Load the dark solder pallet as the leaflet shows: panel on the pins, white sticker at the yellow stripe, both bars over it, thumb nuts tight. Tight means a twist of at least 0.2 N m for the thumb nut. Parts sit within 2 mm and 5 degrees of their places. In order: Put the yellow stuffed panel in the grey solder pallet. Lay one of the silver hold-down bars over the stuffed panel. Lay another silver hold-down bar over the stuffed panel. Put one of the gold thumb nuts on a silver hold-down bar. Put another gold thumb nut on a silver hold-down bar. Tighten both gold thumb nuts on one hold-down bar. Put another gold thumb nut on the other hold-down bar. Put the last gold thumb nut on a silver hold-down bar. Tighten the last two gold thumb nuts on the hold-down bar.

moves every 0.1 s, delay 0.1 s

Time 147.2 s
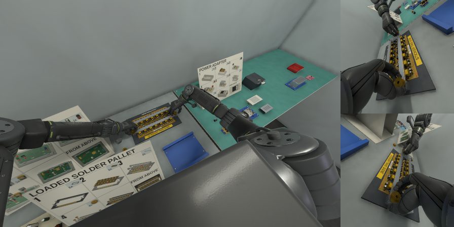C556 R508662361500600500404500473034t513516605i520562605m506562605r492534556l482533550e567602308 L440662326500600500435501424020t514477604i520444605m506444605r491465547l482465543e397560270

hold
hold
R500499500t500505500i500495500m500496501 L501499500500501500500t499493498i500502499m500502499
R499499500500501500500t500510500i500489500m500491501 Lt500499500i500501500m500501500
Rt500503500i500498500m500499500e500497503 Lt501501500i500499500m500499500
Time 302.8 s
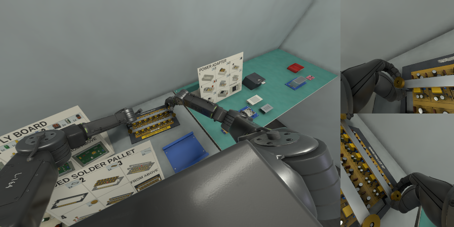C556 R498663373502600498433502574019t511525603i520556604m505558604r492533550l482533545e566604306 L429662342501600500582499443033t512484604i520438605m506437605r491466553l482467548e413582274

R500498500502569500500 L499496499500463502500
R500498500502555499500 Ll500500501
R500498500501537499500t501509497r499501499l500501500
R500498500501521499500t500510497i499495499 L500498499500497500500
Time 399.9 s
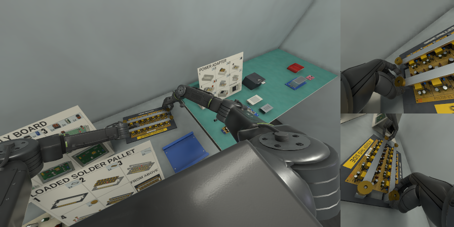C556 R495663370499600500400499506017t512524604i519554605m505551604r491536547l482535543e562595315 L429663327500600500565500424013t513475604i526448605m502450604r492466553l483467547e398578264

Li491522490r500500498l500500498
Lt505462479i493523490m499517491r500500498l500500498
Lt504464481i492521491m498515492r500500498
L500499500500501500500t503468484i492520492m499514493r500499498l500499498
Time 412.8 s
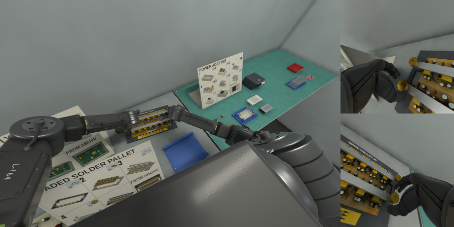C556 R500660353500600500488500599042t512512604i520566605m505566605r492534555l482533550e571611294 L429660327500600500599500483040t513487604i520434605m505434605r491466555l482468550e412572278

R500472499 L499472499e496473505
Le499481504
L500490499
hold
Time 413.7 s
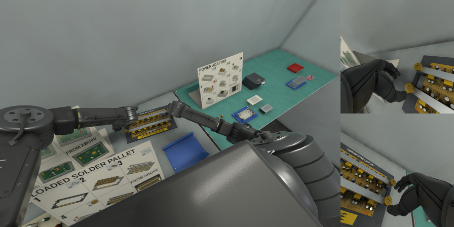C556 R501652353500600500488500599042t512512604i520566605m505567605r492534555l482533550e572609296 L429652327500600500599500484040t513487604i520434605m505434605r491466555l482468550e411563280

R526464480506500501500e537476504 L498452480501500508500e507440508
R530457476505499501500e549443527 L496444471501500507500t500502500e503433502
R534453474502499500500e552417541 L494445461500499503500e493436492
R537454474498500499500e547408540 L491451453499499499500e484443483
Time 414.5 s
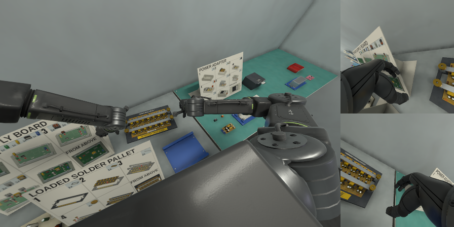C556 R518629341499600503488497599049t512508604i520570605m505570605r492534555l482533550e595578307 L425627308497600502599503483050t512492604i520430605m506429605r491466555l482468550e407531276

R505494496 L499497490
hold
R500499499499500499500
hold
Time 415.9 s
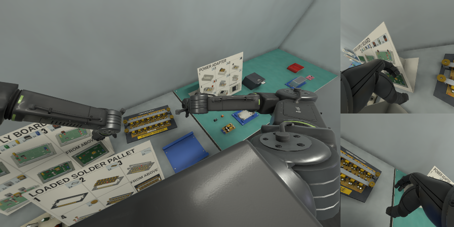C556 R520626339500600500488500599049t512508604i520570605m505570605r492534555l482533550e598572307 L425626304500600500599500483050t512492604i520430605m506429605r491466555l482468550e405528274

done
